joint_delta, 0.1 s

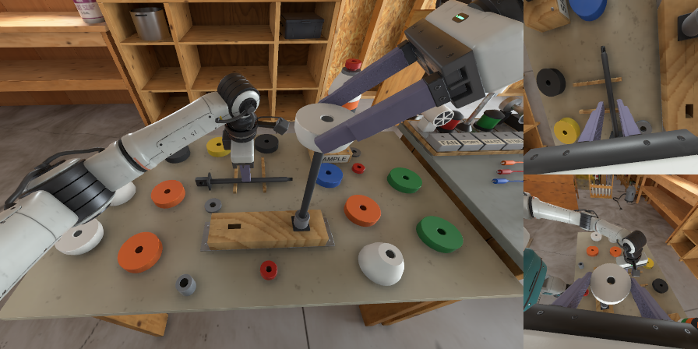R joints 68 40 -24 116 -78 97 -5, 408 -94 329, 16 70 -70, 97 -23 0, 88. L joints 70 11 -65 79 -125 99 -30, 562 45 68, 22 1 -98, -97 -4 -22, 30. Torso joints 280. Base. Head 0 46. Camera 150 0 489, 69 0 -72, 0 -100 0

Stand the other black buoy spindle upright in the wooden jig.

R456514502525486480484488 L489499491487491479494500 B500500500
